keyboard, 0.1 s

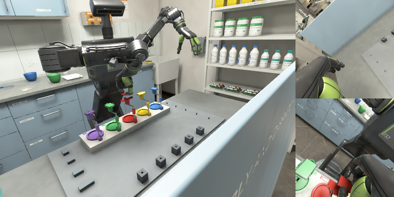R -119 263 683, 0 100 0, -67 0 74, 12, tips 17 27 107, 18 65 108, 7 44 64, -10 43 57, -22 41 52. L 211 124 920, 0 100 0, -67 0 75, 96, tips 15 12 123, 21 -106 124, 4 -106 125, -13 -107 122, -28 -104 102. Base. Camera 423, -2 39 92, 100 6 0

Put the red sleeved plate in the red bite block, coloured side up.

R> a1 f3 s4 x12
